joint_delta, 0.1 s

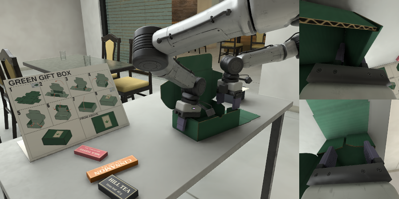R joints 63 21 -91 91 64 -80 -22, 482 -40 86, 0 1 -100, -100 -8 0, 74. L joints 71 31 -112 92 66 -74 75, 476 198 34, -2 25 -97, -7 97 25, 24. Torso joints 414. Base. Camera -226 707 458, 84 -43 -33, -46 -89 -3

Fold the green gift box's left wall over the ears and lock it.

R492500495490492510496501 L502495495501494488510505 B500500500
